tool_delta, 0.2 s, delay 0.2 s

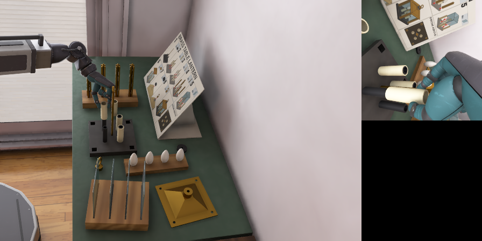R -160 966 1095, 8 83 -56, 99 0 14, 5, tips 15 27 122, 16 61 122, 7 32 70, -8 29 65, -17 31 57. Base. Camera 1906, 10 67 73, 99 -15 0

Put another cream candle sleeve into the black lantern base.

R508500511500500500495t501514497i502489497m500500501r500500499l501499501
